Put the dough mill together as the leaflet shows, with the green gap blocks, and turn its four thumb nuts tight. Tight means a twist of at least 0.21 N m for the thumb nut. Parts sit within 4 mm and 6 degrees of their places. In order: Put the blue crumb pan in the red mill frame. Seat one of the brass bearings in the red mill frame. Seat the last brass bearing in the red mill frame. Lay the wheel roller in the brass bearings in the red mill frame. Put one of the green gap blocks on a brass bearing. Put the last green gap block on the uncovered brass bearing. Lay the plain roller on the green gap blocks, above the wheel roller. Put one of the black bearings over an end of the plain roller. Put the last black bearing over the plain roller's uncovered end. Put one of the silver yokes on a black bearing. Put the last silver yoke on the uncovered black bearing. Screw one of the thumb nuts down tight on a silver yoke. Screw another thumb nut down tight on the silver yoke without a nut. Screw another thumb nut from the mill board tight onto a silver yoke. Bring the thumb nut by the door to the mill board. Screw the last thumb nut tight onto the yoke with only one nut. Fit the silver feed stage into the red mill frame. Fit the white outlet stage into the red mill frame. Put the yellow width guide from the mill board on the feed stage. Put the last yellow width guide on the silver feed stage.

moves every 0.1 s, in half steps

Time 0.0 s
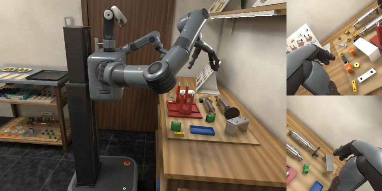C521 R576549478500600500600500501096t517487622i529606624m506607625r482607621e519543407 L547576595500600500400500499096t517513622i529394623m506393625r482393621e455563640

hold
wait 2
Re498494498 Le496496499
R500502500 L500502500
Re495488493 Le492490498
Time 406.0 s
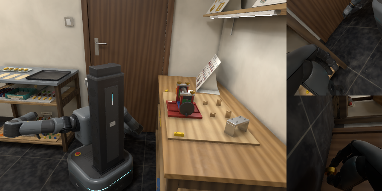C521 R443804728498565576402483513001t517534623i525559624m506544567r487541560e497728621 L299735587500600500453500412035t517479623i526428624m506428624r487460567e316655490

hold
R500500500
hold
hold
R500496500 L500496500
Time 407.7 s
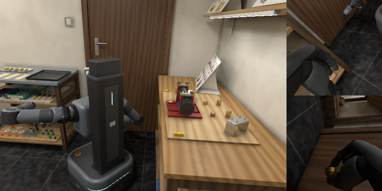C521 R443782728498565576402482513001t517534623i525559624m506544567r487541560e500705623 L298713587500600500453500412035t517479623i526428624m506428624r487460567e316634490

R500456500e502454502 L500456500e500458500
R500456500e502454502 L500456500e500456500
R500460500e498460498 L500460500e500458500
R500458500e500460498 L500458500e500458500
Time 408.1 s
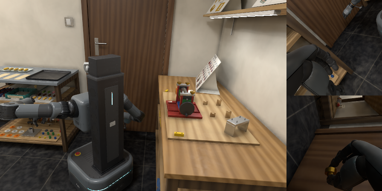C521 R443773728498565576402482513001t517534623i525559624m506544567r487541560e500696623 L298704587500600500453500412035t517479623i526428624m506428624r487460567e316625490

R500458500e500458500 L500458500e500460500
R500456500e502456500 L500456498e500458500
R500458500e500458500 L500460500e500458500
R500460500e498460498 L500460500e500460500
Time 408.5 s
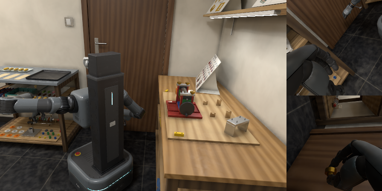C521 R443764728498565576402482513001t517534623i525559624m506544567r487541560e500687623 L298695587500600500453500412035t517479623i526428624m506428624r487460567e316616490

R500460500e496462498 L500460500e500460500
R500456500e502456500 L500456500e500458500
R500456500e502456502 L500456500e500458500
R500460500e500458500 L500458500e500458500
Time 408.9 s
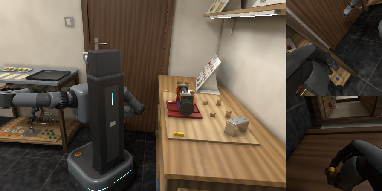C521 R443755728498565576402482513001t517534623i525559624m506544567r487541560e500678623 L298686587500600500453500412035t517479623i526428624m506428624r487460567e316607490

R500460500e498460498 L500462500e500458500
R500460500e498460498 L500460500e500458500
R500456500t502505498e502456500 L500456500e500458500
R500456500e502456500 L500458500e500458500
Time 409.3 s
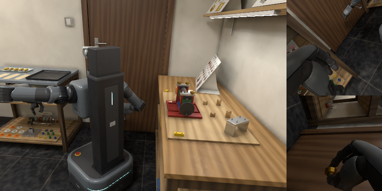C521 R443746728498565576402482513001t517534623i525559624m506544567r487541560e500669623 L298677587500600500453500412035t517479623i526428624m506428624r487460567e316598490

R500460500e498460498 L500460500e500458500
R500458498e500458500 L500458500e500458500
R500458500e500458498 L500458500e500458500
R500458500e502458500 L500458500e500458500
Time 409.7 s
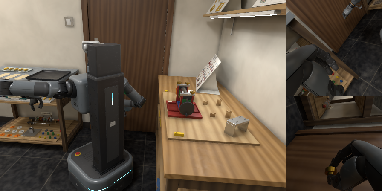C521 R443737728498565576402482513001t517535623i525559624m506544567r487541560e500660623 L299668587500600500453500412035t517479623i526428624m506428624r487460567e316589490

R500460500e500460500 L500460500e500460500
R500458500e500458500 L500460498e500460498
R500458500e498460498 L500458498e500460500
R500458500e500460500 L500458500e500458500
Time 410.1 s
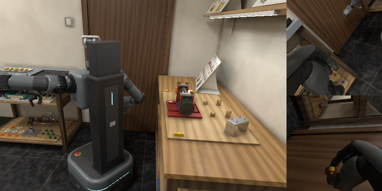C521 R443728728498565576402482513001t517535623i525559624m506544567r487541560e500651623 L298659587500600500453500412035t517479623i526428624m506428624r487460567e316580490

R500460500e500460500 L500460500e500460500
R500460500e500458500 L500460500e500460500
R500458500e500458500 L500458500e500458500
R500458500e498460498 L500460500e500458500
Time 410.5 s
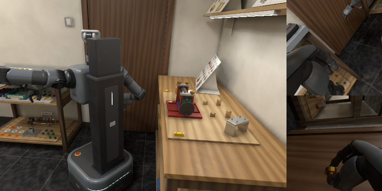C521 R443720728498565576402482513001t517535623i525559624m506544567r487541560e500643623 L298650587500600500453500412035t517479623i526428624m506428624r487460567e316571490

R500458500e500458500 L500458500e500458500
R500458500e502456500 L500456500e500458500
R500458500e502458500 L500456500e500458500
R500462500e498462498 L500462500e500462500
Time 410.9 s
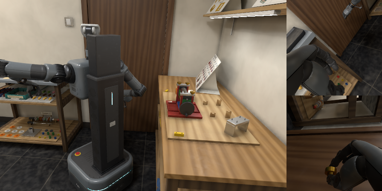C521 R443711728498565576402482513001t517535623i525559624m506544567r487541560e500634623 L298641587500600500453500412035t517479623i526428624m506428624r487460567e316562490

R500468500e491470493 L500468500e498464502
R500474500e485476491 L500474500e496466502
R500480500t500504499e490482495 L500480500e498476502
R498486500e498488498 L500488500e500488500
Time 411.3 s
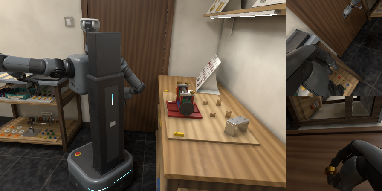C521 R443705728498565576402482513001t517535623i525559624m506544567r487541560e497628622 L298636587500600500453500412035t517479623i526428624m506428624r487460567e316555490

Re502494500
Re502496500
Re502498500
Re502498500
Re502498500
Re500500500
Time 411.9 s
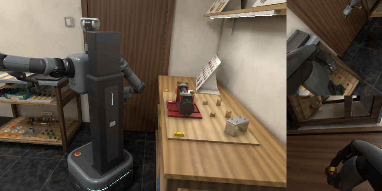C521 R443704728498565576402482513001t517534623i525559624m506544567r487541560e498628622 L298635587500600500453500412035t517479623i526428624m506428624r487460567e316555490

hold
Re500498500
R500494500e502494500 L500494500
R500486500e502486500 L500488500e500488500
R500476500e500476500 L500476500e500476500
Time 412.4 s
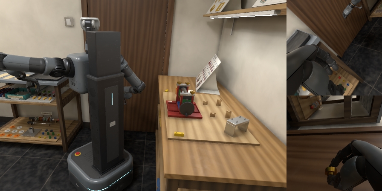C521 R443703728498565576402482513001t517534623i525559624m506544567r487541560e498626622 L298634587500600500453500412035t517479623i526428624m506428624r487460567e316554490

R500466500e498468498 L500466500e500466500
R500458500e502460500 L500458500e500460500
R500452500e512448505 L500452500e502456498
R500450500e513446507 L502450500e502456498
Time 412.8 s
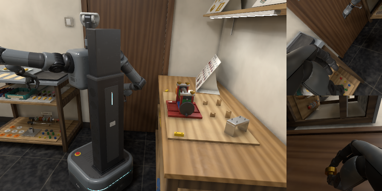C521 R443694728498565576402482513001t517534623i525559624m506544567r487541560e499618622 L298625587500600500453500412035t517479623i526428624m506428624r487460567e316546490

R500454498e506452503 L502454500e502458498
R500456498e502454500 L500456498e500458500
R500456500e500456498 L498458498e500456500
R500456500e500458500 L500458500e500456500
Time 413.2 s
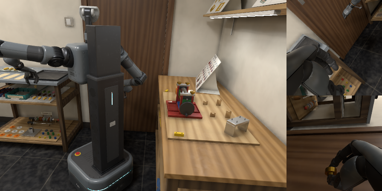C521 R443685728498565576402482513001t517534623i525559624m506544567r487541560e500607623 L298615587500600500453500412035t517479623i526428624m506428624r487460567e316536490

R500456500e502456500 L500456500e500458500
R502458500e500458500 L500458500e500458500
R500458500e500458500 L500458500e500458500
R500460500e498460498 L500460500e500458500
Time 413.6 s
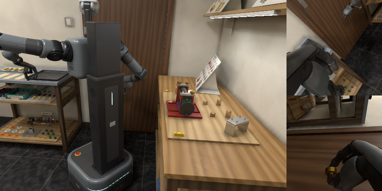C521 R443675728498565576402482513001t517534623i525559624m506544567r487541560e500598623 L298606587500600500453500412035t517479623i526428624m506428624r487460567e316527490

R500458500e500458500 L500458500e500458500
R500460500e498460498 L500458500e500458500
R500458500e500458500 L500458500e500458500
R500456500e502456500 L500458500e500458500
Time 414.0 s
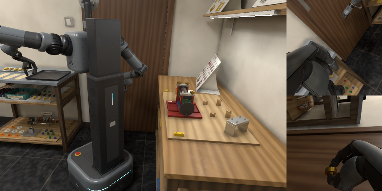C521 R443667728498565576402482513001t517534623i525559624m506544567r487541560e499590623 L298597587500600500453500412035t517479623i526428624m506428624r487460567e316518490

R500456500e502456500 L500458500e500458500
R500458500e500458500 L500458500e500458500
R500458500t502504500e500458500 L500458500e500458500
R500458500e500458500 L500458500e500458500
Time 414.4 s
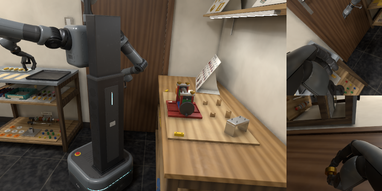C521 R443657728498565576402482513001t517534623i525559624m506544567r487541560e500580623 L298588587500600500453500412035t517479623i526428624m506428624r487460567e316509490

R500460500e498460498 L500460500e500460500
R500458500e500458498 L500458500e500460500
R500458500e500458498 L500458500e500458500
R500462498e494464495 L500462500e500460500
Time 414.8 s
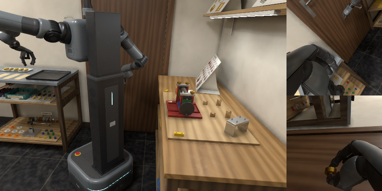C521 R443648728498565576402482513001t517534624i525559624m506544567r487541560e500571623 L298579587500600500453500412035t517479623i526428624m506428624r487460567e316500490

R500472500e483474490 L500472500e498464502
R500482500e487484493 L500482500e498476502
Re496492498 L500492500
Re504498500
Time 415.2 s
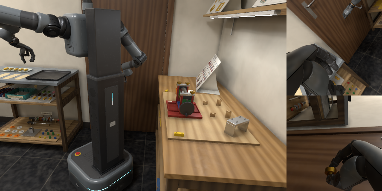C521 R443644728498565576402482513001t517534624i525559624m506544567r487541560e497568622 L298575587500600500453500412035t517479623i526428624m506428624r487460567e316495490

Re504498500
Re502498500
R500496500e500498500
Re500498500
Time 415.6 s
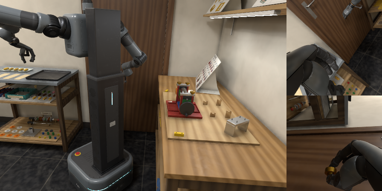C521 R443644728498565576402482513001t517534624i525559624m506544567r487541560e497568622 L299575587500600500453500412035t517479623i526428624m506428624r487460567e316495490

hold
hold
R500494498496498500500
R500488496490492499500e526474521
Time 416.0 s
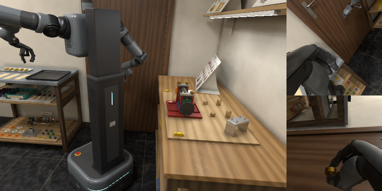C521 R443643728498567574402483512001t518534624i525559624m506544567r487541560e499566623 L299575587500600500453500412035t517479623i526428624m506428624r487460567e316495490

R501478492484486498500
R501472490480482498500
R501468488476480496500
R501466488474478496500t500504498
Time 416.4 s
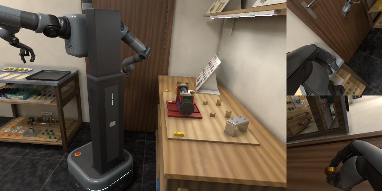C521 R443638725490578562401487501001t518534624i525559624m506544567r487541560e506557630 L299575587500600500453500412035t517479623i526428624m506428624r487460567e316495490

R499464488475478494500t500506498i499495499m500501499r500501499
R495462487475480494500t500507498i499493498
R486456483475480494500t501508498i499492498m500501498r500501498
R476450478476478494500t502509498i499491497m500500498e510450539
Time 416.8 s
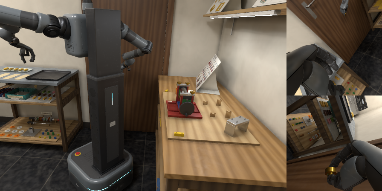C521 R441630721486588545401490488000t516535623i525559625m506545565r487542558e510548637 L299575588500600500453500412035t517479623i526428624m506428624r487460567e316495490

R463442470476480494500t502510497i499490496m500500498r500500498
R453436467479482492500
R445434465483486492500
R441434464486488495500t503510497
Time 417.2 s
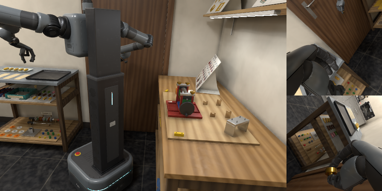C521 R430617713487594530403494478000t516535623i525558624m506545564r486542557e511536645 L299575588500600500453500412035t517479623i526428624m506428624r487460567e316495490

R439436466488490495500r500501500
R439436466488490495500
R439436466486490495500e489462535
R439438464486490495500e484462537
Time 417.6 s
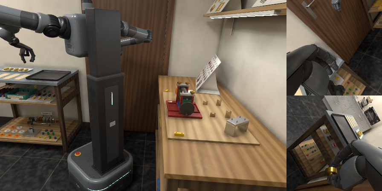C521 R418603706489597521404496471000t516535623i525558624m506545564r486543557e510528652 L299575587500600500453500412035t517479623i526428624m506428624r487460567e316495490

R439438464488490495500
R439436464488490495500
R439436464489490493500
R439438464489490493500
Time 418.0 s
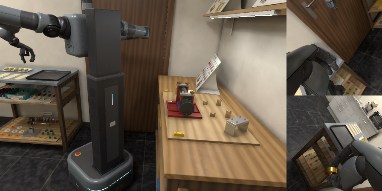C521 R405590698493599512406498465000t516535623i525558624m506545564r486543557e505521660 L299575587500600500453500412035t517479623i526428624m506428624r487460567e316495490

R439438464488490495500
R439438464488490495500
R441438464489490493500
R445442467489490493500
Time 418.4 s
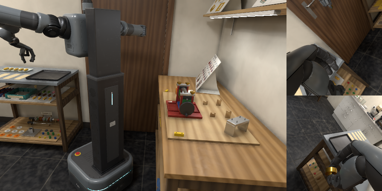C521 R392577690498600504409500458000t516535623i525558624m506545564r486543557e497519668 L299575587500600500453500412035t517479623i526428624m506428624r487460567e316495490

R456454474490492495500
R470468481494496497500
R485482491
hold
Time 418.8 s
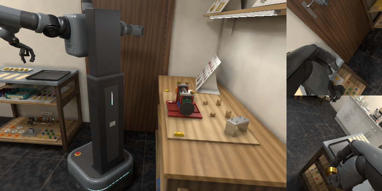C521 R386571686500600500410500456000t516535623i525558624m506545564r486543557e491520672 L298575587500600500453500412035t517479623i526428624m506428624r487460567e316495490

R500500500
hold
hold
B500500498
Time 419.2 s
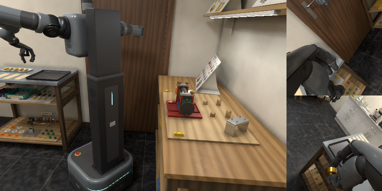C521 R386572686500600500410500456000t516535623i525558624m506545564r486543557e491520672 L298575588500600500453500412035t517479623i526428624m506428624r487460567e316495490

B499500494
B498500488
B498500482
B497500477
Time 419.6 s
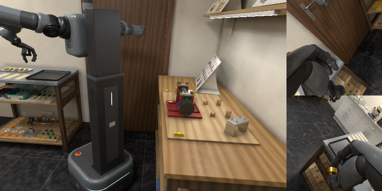C521 R392571687500600500409500459000t516535623i525558624m506545564r486543557e495520670 L300575592500600500450500414035t517479623i526428624m506428624r487460567e314495493

Rt504510497m500500499 B496500473
B495500469
R502498498 B495500464
B494500459
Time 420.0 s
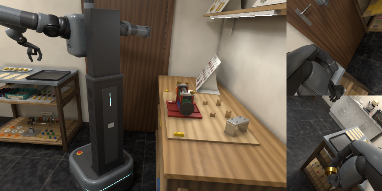C521 R406571688500600500405500468000t517535623i525558624m506545563r486543557e506520662 L305575602500600500442500419035t517479623i526428624m506428624r487460567e310495502

L502500502 B494500455
R502500502 B493500451
B492500447
B492500443
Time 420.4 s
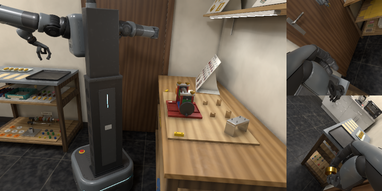C521 R428572688500600500401500483000t517535623i525558624m506545563r486543557e522520647 L315575618500600499430500428035t517479623i526428624m506428624r487460567e305495517

B492501439
B491501435
B490501431
B490501429
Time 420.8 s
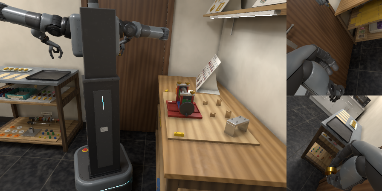C521 R455572682500600500400500502000t517535623i525558624m506545563r486543557e539520624 L331575635500600499418500443035t517479623i526428624m506428624r487460567e301495538

R501498497 L502498499 B489501426
B489501423
B489501421
L500500500 B488501419
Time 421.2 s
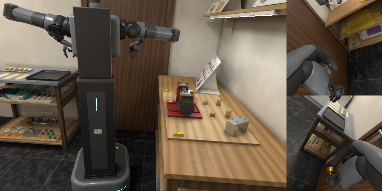C521 R485571668500600500403500525000t517535623i525558624m506545563r486543557e553520593 L354575651500600499407500464035t517479623i526428624m506428624r487460567e303495563

B488501417
B488501415
B488501413
B487501412
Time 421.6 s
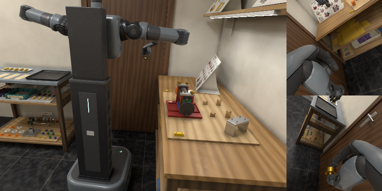C521 R514571645500600500413500549000t517535623i525558624m506545563r486543557e561520556 L383575661500600499401500488035t517479623i526428624m506428624r487460567e311495589

B487501412
B488501412
Rt501511497 B488501411
R500500500 B487501411
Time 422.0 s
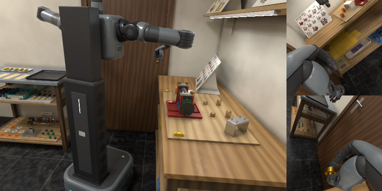C521 R537571615500600500428500570000t517535623i525558624m506545563r486543557e559520516 L414575665500600499401500515035t517479623i526428624m506428624r487460567e326495614

B487501411
B488501412
B488501413
B488501415
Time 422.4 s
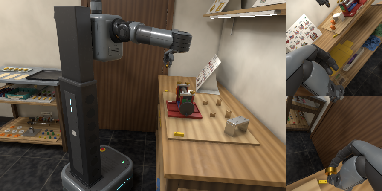C521 R550571580500600500449500586000t516536623i525558624m506545563r486543557e546520479 L445575660500600500408500540035t517479623i526428624m506428624r487460567e346495633

Rt504510497 B488501416
B488501418
B488501420
B489501423
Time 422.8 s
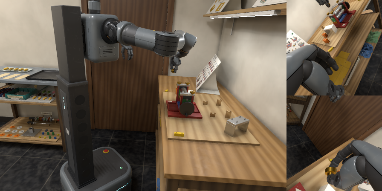C521 R555571545500600500471500596000t517535623i525558624m506545563r486543557e526520448 L472575648499600500420500561035t517479623i526428624m506428624r487460567e370495646

B490501425
B490501428
B490501431
B490501435
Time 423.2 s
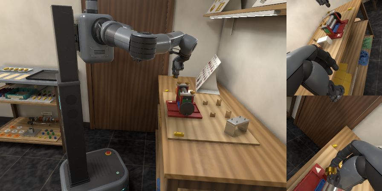C521 R552571514500600500492500600000t517535623i525558624m506545563r486543557e503520425 L492575633499600500435500576035t517479623i526428624m506428624r487460567e393495653

B491501438
B492501442
L499500503 B493501446
R501500502 B493501450
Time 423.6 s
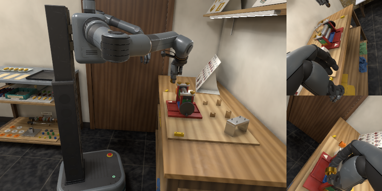C521 R544571491500600500509500600000t517535623i525558624m506545563r486543557e480520411 L506575618499600500449500586035t517479623i526428624m506428624r487460567e412495654

B493501454
B494501458
R498498501 B495501463
B495501467
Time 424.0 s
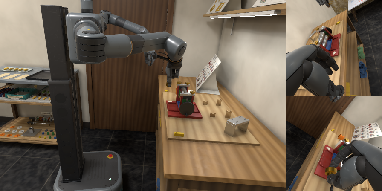C521 R537571475500600500521500598000t517535623i525558624m506545563r486543557e462520403 L514575605499600500460500592035t517479623i526428624m506428624r487460567e426495653

B496501472
R501500502 B497501477
L498500501 B498501482
B498501486
